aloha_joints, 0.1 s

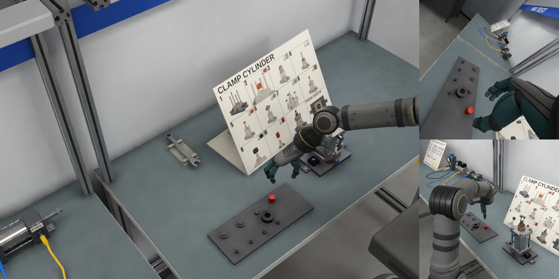R joints -36 10 -2 103 28 37 -45, 412 312 124, -1 0 -100, 48 88 0, 46, tips 13 10 105, 20 68 105, 5 69 105. Torso joints 511. Base. Camera -191 990 1220, 56 -40 -72, -61 -79 -3
[-0.635, 0.179, -0.043, 1.795, 0.492, 0.641, -0.789, 0.57, 0.013, 0.010, 0.105, 0.020, 0.068, 0.105, 0.005, 0.069, 0.105, 0.511, 0.000, 0.000, 0.000]

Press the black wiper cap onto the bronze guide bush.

[-0.638, 0.329, 0.038, 1.686, 0.569, 0.646, -0.952, 0.57, 0.013, 0.010, 0.105, 0.020, 0.068, 0.105, 0.005, 0.069, 0.105, 0.511, 0.000, 0.000, 0.000]
